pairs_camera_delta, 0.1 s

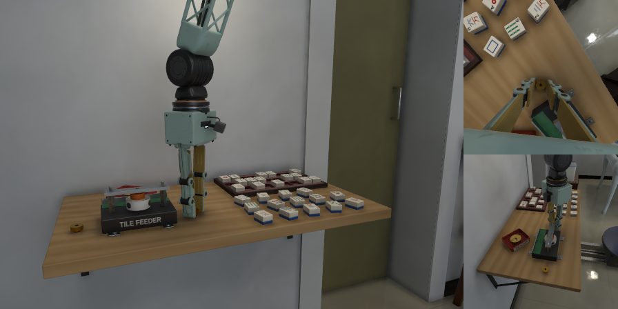R -97 129 868, 0 98 19, -40 17 -90, 34. Camera 312, 0 -98 -18

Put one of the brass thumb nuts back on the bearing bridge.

grip=-15
